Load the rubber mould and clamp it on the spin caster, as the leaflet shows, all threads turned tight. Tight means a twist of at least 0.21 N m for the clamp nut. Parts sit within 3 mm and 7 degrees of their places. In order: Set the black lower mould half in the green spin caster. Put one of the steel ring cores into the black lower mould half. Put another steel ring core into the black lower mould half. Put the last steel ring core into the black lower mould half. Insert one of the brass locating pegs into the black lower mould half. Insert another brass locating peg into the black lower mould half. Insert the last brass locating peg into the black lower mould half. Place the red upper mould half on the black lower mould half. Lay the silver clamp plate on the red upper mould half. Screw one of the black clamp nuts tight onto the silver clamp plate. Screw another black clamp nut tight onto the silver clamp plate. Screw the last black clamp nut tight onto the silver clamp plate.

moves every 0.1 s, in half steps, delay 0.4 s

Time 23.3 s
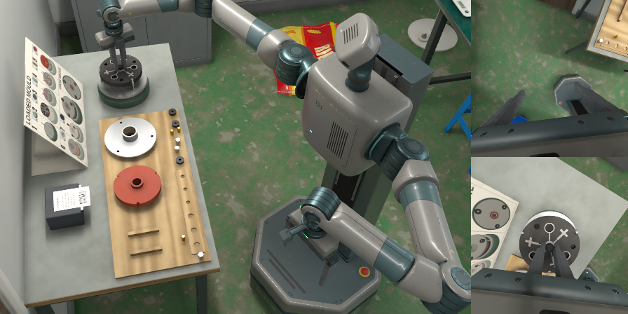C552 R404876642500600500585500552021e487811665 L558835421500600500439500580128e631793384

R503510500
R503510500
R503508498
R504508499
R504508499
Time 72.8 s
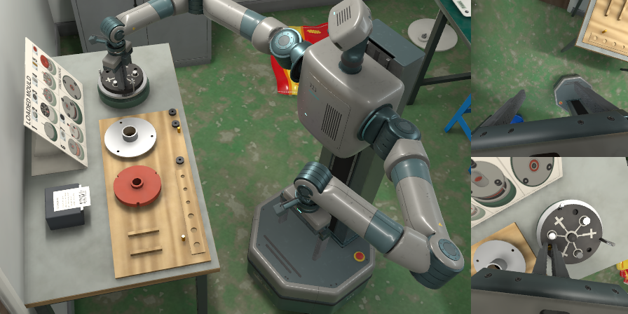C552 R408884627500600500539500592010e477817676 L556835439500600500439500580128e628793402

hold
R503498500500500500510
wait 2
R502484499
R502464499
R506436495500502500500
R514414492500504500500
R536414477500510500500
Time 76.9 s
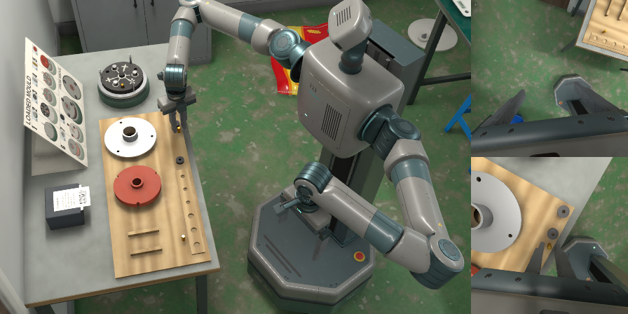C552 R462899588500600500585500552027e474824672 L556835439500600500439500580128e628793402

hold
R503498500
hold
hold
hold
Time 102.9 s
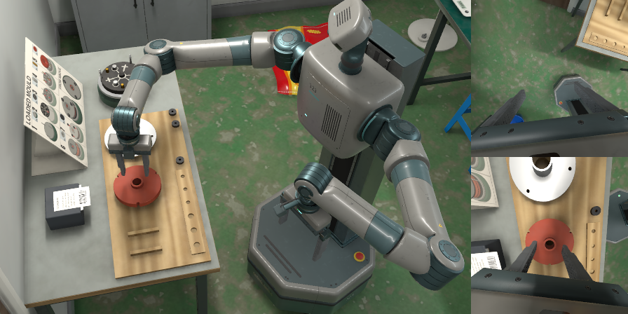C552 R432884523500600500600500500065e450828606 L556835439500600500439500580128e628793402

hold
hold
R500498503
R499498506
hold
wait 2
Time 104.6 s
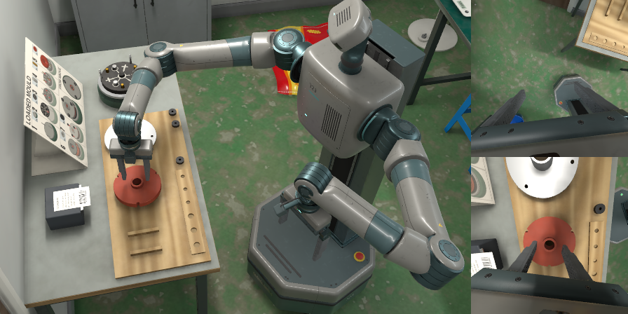C552 R432887523500600500600500500065e450829606 L556835439500600500439500580128e628793402

R501520502
R501512502
hold
hold
R501500502500500500460
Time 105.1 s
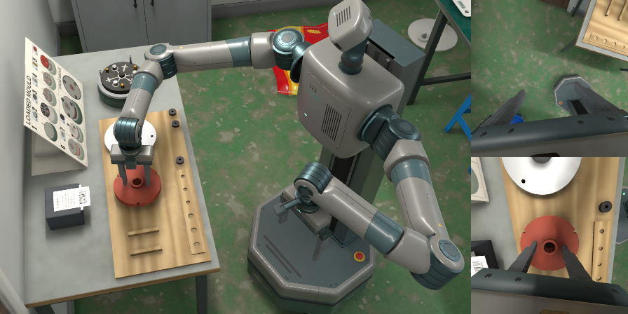C552 R432894523500600500600500500065e451831606 L556835439500600500439500580128e628793402

R501500502500500500460
R498500501500500500460
R500500500500500500490
R500500500500500500490
R500500500500500500490
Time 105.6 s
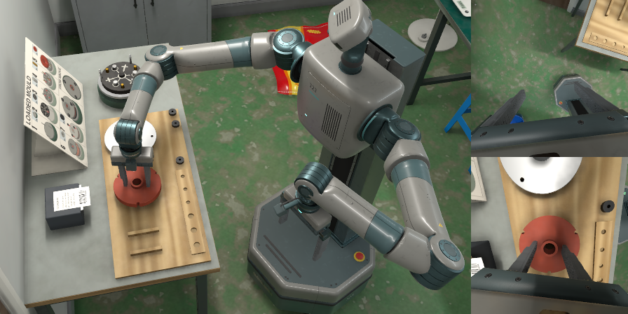C552 R432894523500600500600500500041e451832606 L556835439500600500439500580128e628793402

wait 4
R501476502
R499450506
R496412521500496500500
R493390543500490500500
R487392575500484500500
R480410601500482500500
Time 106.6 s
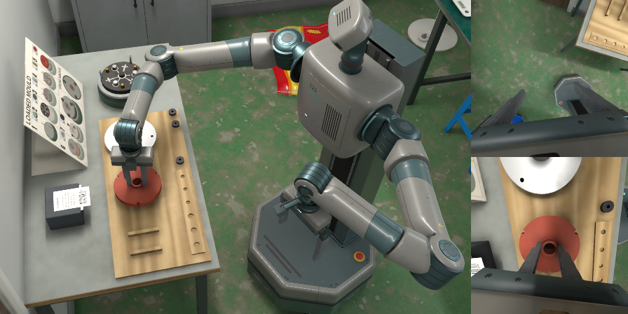C552 R431893523500600500600500500041e450831606 L555835439500600500439500580128e628793402

R473434625500482500500
R471452636500482500500
R470462642500480500500
R470464642500480500500
R470466642500480500500
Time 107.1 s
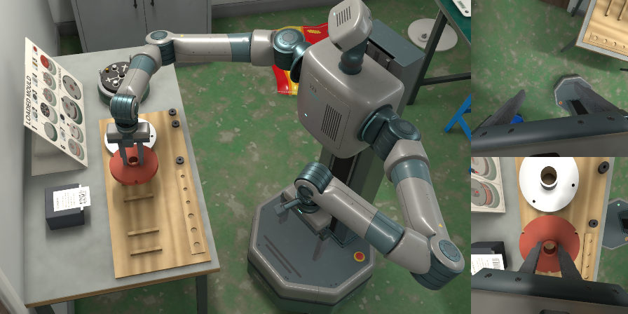C552 R428875537500600500600500509041e450822618 L556835439500600500439500580128e628793402

R470468642502482499500
R470470642502482499500
R470472642500482500500
R472474643500482500500
R472478643501480502500
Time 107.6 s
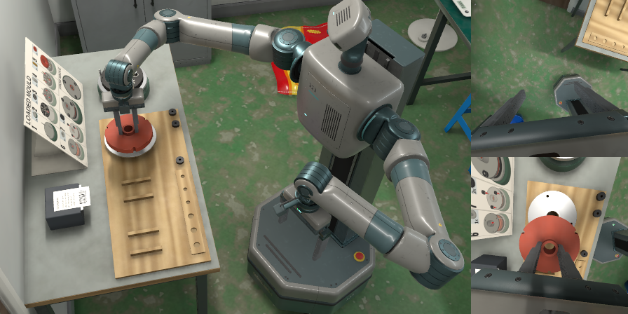C552 R422868565500600499597500523041e456818642 L556835439500600500439500580128e628793402

R472480643501480502500
R472484643501480502500
R472488643500482500500
R472490643502482499500
R470492644503482500500
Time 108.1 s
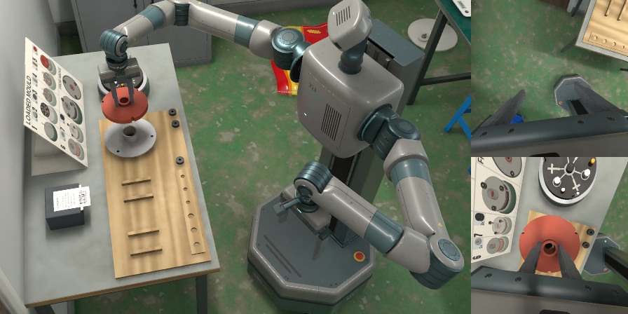C552 R415864593500600499593500536041e465815660 L556835439500600500439500580128e628793402

R472492643501482502500
R472496640501484502500
R475500631501486502500
R480512601
R487522568
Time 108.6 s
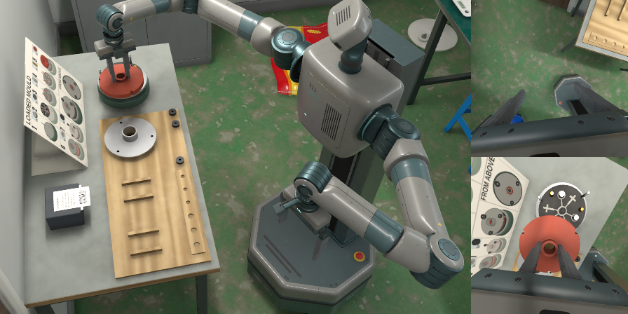C552 R408863625500600500587500549041e475813673 L555835439500600500439500580128e628793402

R495520536
hold
hold
hold
hold
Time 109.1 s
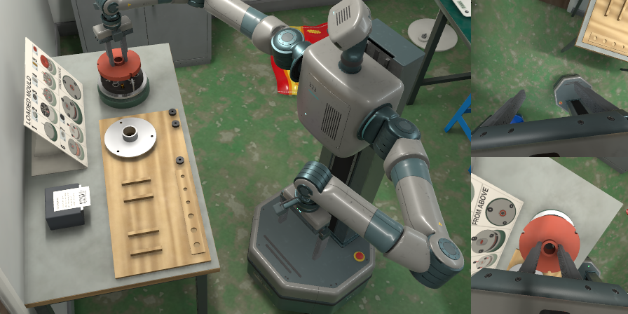C552 R404867641500600500585500553041e480812679 L555835439500600500439500580128e628793402

hold
hold
R505494496
hold
hold
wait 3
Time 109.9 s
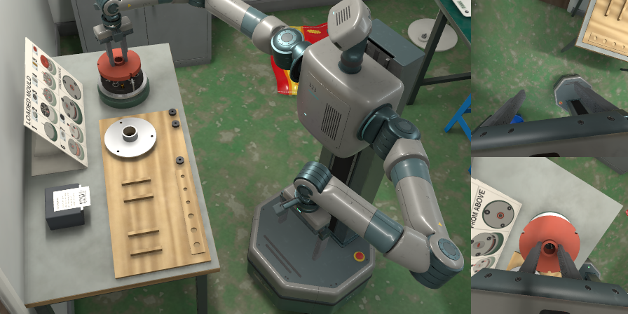C552 R404868642500600500585500553041e480812679 L555835439500600500439500580128e628793402

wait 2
R504494499
R506496501
R507500502
R506504501
R506508501
R504508499
R503510500
R503510500
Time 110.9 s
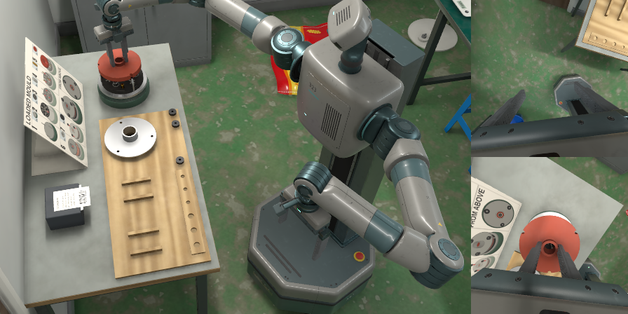C552 R405868642500600500585500553041e481812680 L555835439500600500439500580128e628793402

R503510500
R504508499
R504508499
R504508499
R503510500
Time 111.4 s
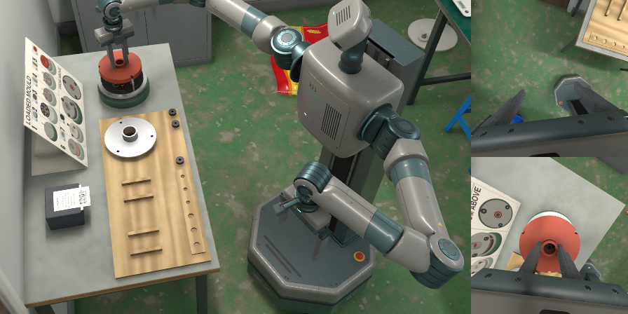C552 R405871642500600500585500553041e481812680 L555835439500600500439500580128e628793402

R503510500
R503510500
R504510499
R504508499
R504508499
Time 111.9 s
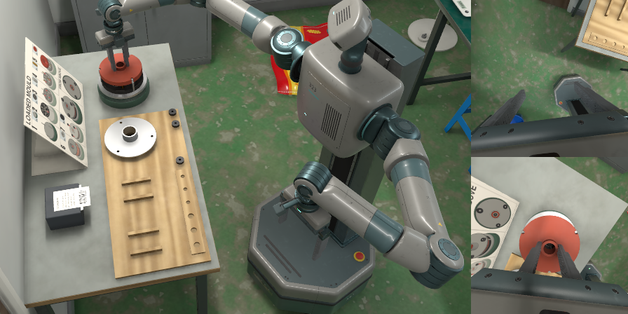C552 R405875642500600500585500553041e481812680 L555835439500600500439500580128e628793402

R502508499
R502510499
R503510500
R504508499
hold
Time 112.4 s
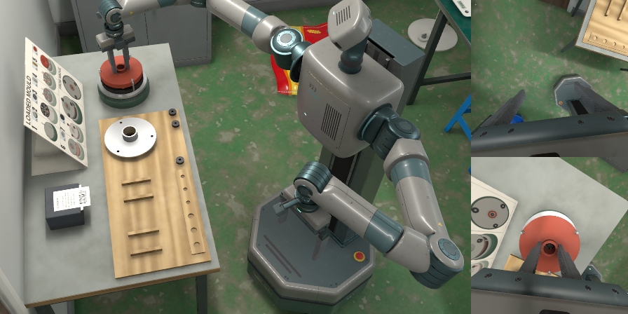C552 R405878642500600500585500553041e481813680 L556835439500600500439500580128e628793402

hold
hold
R503494500
hold
hold
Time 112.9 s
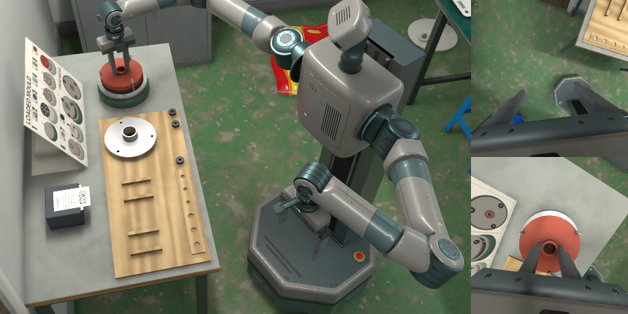C552 R405880642500600500585500553041e481813680 L556835439500600500439500580128e628793402

hold
R503496500500500500518
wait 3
R502490499
R503468498
R506444488500496500500
R510430464500484500500
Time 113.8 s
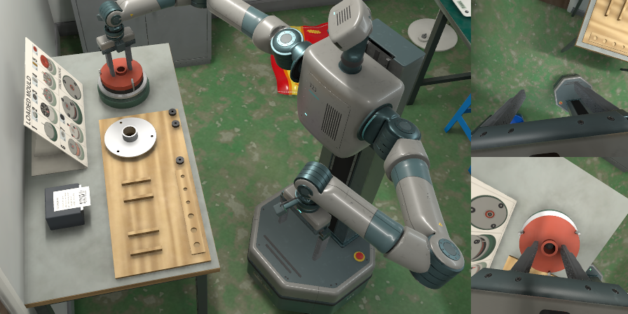C552 R405879642500600500585500553059e481813680 L556835439500600500439500580128e628793402

R517434434500472500500
R524454403500460500500
R526476384500454500518
R531490373500452500500
R531494370500450500500
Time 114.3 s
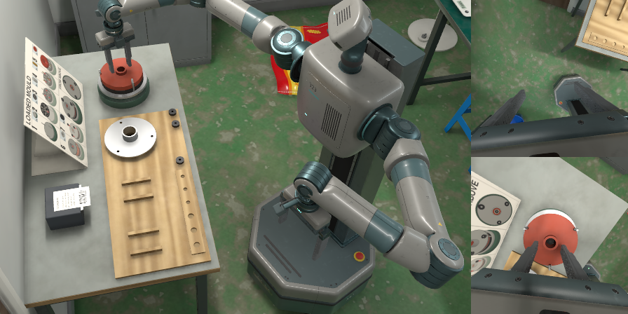C552 R406869636500600500580500561059e480812679 L556835439500600500439500580128e628793402

R533496369500450500500
R533498369500450500500
R534500368499450498500
R533506369499448498500e450516425
R531518370499448498500e454514427
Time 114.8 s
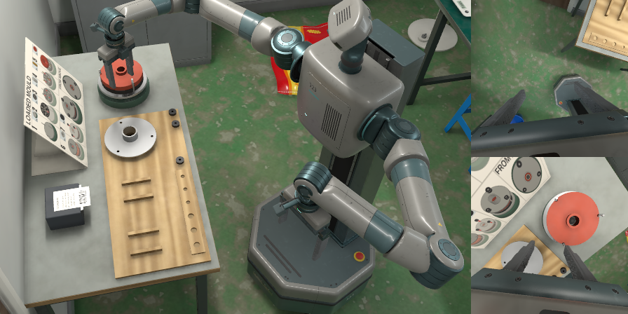C552 R411868611500600500555500584077e472815671 L556835439500600500439500580128e628793402

R530538381500450500500e459518431
R524564400500454500500e468530439
R518580425498464501500
R513582455497476500500
R508568478
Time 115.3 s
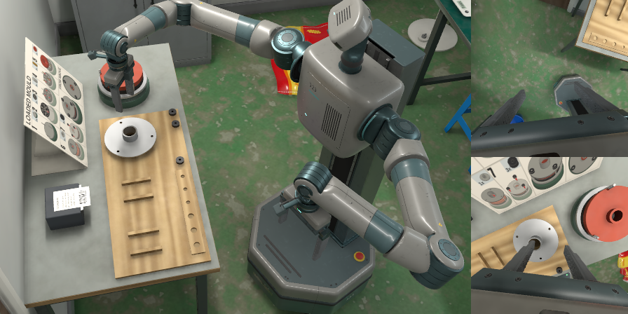C552 R417871588500600500526500597077e463818657 L556835439500600500439500580128e628793402

hold
R503518498
hold
R501500502
hold
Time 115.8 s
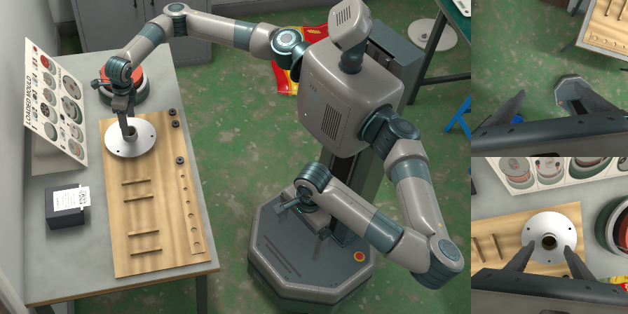C552 R419885578500600500509500600077e461824652 L556835439500600500439500580128e628793402

hold
hold
hold
R501498502
hold
hold
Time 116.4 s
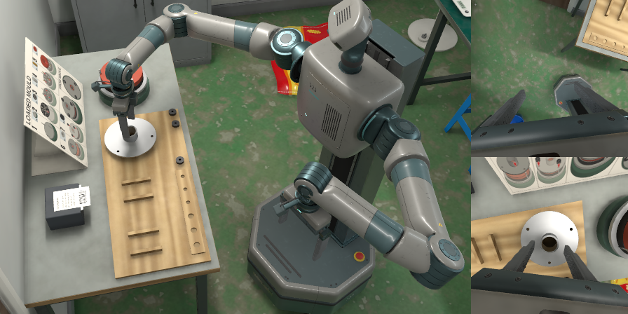C552 R419886578500600499509501600077e461824652 L556835439500600500439500580128e628793402

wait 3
R503512500
R503528498
R503544498
R503552498
R503550500
R503542500501500502500
R503528500
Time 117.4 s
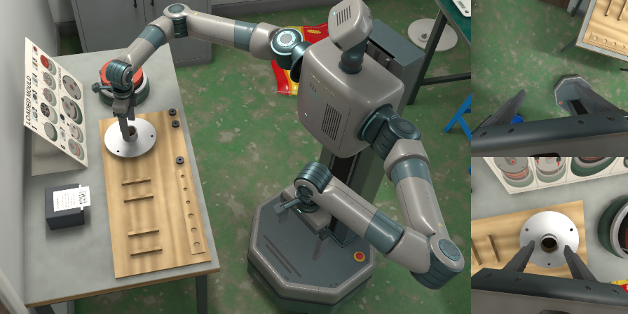C552 R419890578500600499509500600077e461825652 L556835439500600500439500580128e628793402

R503518500
R503508500500500500500
hold
hold
R502498499500500500460
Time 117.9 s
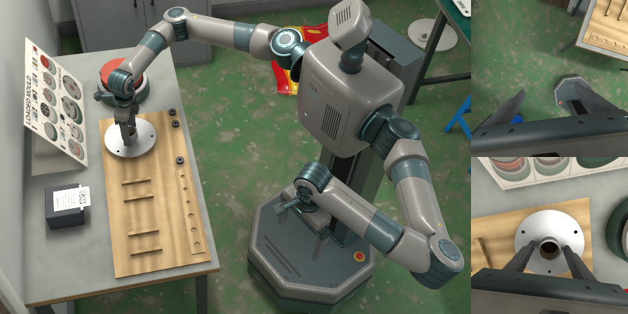C552 R419898578500600500509500600077e462828652 L556835439500600500439500580128e628793402

R502498499500500500460
R502498499500500500460
R503500500500500500490
R503500500500500500490
R503500500500500500490
hold
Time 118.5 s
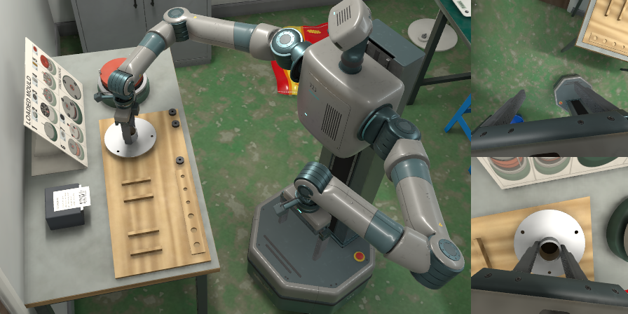C552 R419898578500600500509500600055e462828651 L556835439500600500439500580128e628793402

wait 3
R501474502
R501446502500502500500
R500404500500514500500
R502374503500528500500
R497358520498540501500
R493362543500546500500
R484390578500550500500
R479422607500550500500
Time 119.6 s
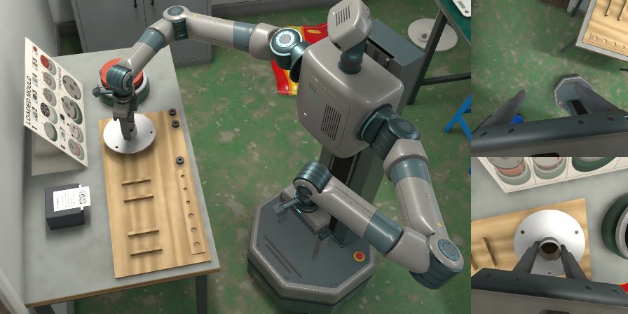C552 R419887578500600500515500599055e461825651 L555835439500600500439500580128e628793402

R473456629500550500500
R472476640500550500500
R472488643501550502500
R472492643501550502500
R473494645501550502500
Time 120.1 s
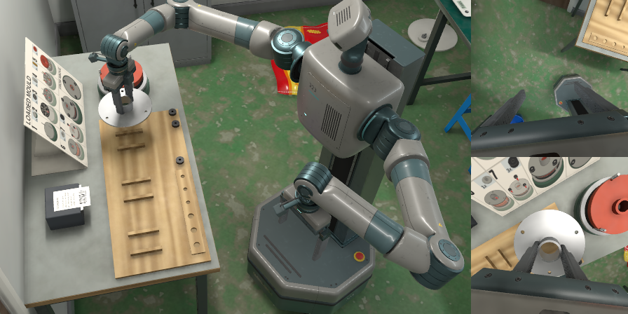C552 R415867595500600500550500587055e465818660 L556835439500600500439500580128e628793402

R473494645501550502500
R472496643501546502500
R474502634500538500500
R481512606500524500500
R487522571
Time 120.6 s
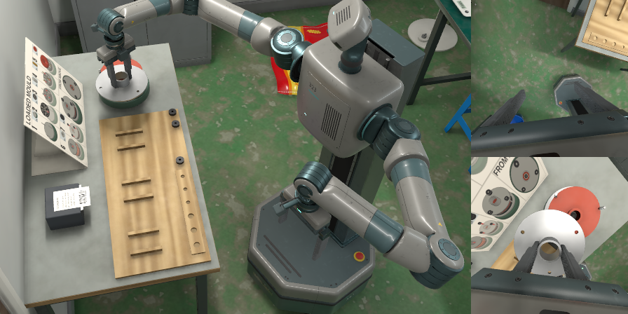C552 R409867621500600500574500567055e475814674 L555835439500600500439500580128e628793402

R495520539
hold
hold
hold
hold
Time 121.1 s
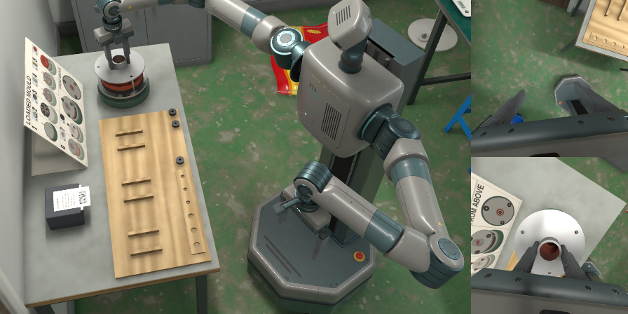C552 R404870641500600499585500553055e480812679 L555835439500600500439500580128e628793402

hold
hold
R503492498
R505492496
hold
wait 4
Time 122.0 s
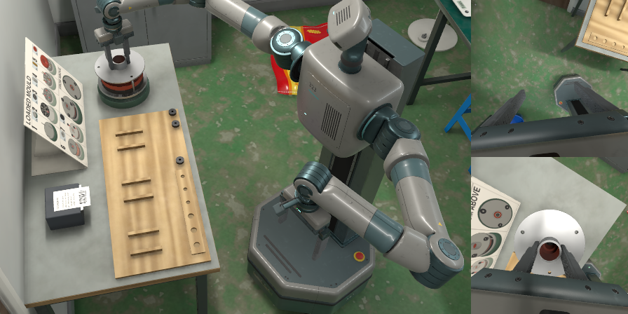C552 R404871642500600500585500553055e481812680 L555835439500600500439500580128e628793402

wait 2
R503496500
R504498502501502502500
R504502502
R504506502
R504508502500500500500
R503508500
R503508500
R504508499
